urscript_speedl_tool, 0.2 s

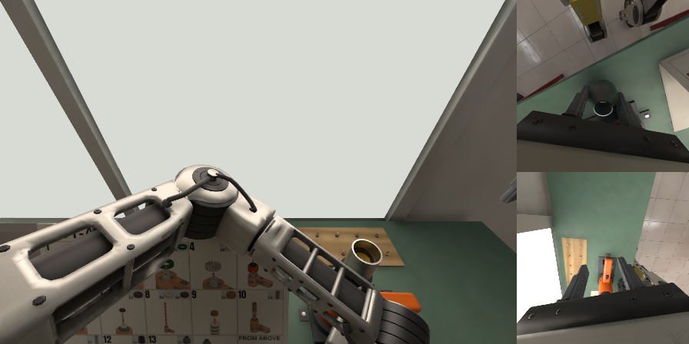R 414 230 211, 0 100 0, 30 0 -95, 54. L 160 510 75, 0 100 0, -77 0 64, 48. Base. Head 9 37. Camera 1362, 0 61 80, 100 0 0

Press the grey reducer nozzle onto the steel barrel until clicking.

speedl(in_tool([0.000, 0.000, 0.000, 0.00, 0.00, 0.00]), a=5) # right
rq_move(130) # right
speedl(in_tool([-0.005, 0.003, -0.198, 0.00, 0.00, 0.00]), a=5) # left
rq_move(153) # left
set_base([0.000, 0.000, 0.00])
set_head([0.00, 0.00])
